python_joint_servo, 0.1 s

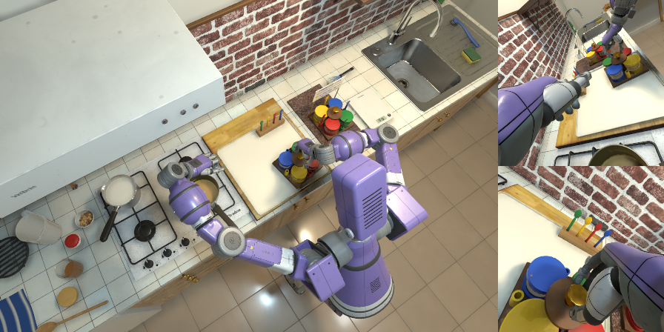R joints 110 41 -77 126 55 -99 85, 475 -95 143, 1 0 -100, 99 -12 1, 31, tips 12 22 124, 24 69 125, 6 67 124, -10 41 58. L joints 148 47 -119 46 -30 91 109, 558 333 299, 0 -10 -100, -31 95 -9, 0, tips 65 -95 80, 23 -80 105, 5 -84 111, -13 -79 106. Torso joints 442. Base. Camera 96 435 1411, 33 -21 -92, -53 -85 1
right.servo_j([1.922, 0.724, -1.353, 2.206, 0.962, -1.720, 1.487])
right.gripper.move(0.031)
right.move_thumb(0.012, 0.022, 0.124)
right.move_index(0.024, 0.069, 0.125)
right.move_middle(0.006, 0.067, 0.124)
right.move_ring(-0.010, 0.041, 0.058)
left.servo_j([2.577, 0.824, -2.085, 0.807, -0.527, 1.592, 1.904])
left.gripper.move(0.000)
left.move_thumb(0.065, -0.095, 0.080)
left.move_index(0.023, -0.080, 0.105)
left.move_middle(0.005, -0.084, 0.111)
left.move_ring(-0.013, -0.079, 0.106)
torso.move(0.442)
base.move(0.000, 0.000, 0.000)

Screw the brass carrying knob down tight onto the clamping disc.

right.servo_j([1.904, 0.793, -1.331, 2.209, 0.998, -1.566, 1.262])
right.gripper.move(0.033)
right.move_thumb(0.014, 0.022, 0.124)
right.move_index(0.025, 0.073, 0.125)
right.move_middle(0.006, 0.070, 0.124)
left.servo_j([2.578, 0.824, -2.085, 0.809, -0.527, 1.591, 1.905])
left.move_index(0.023, -0.081, 0.105)
left.move_middle(0.005, -0.085, 0.111)
left.move_ring(-0.014, -0.078, 0.106)
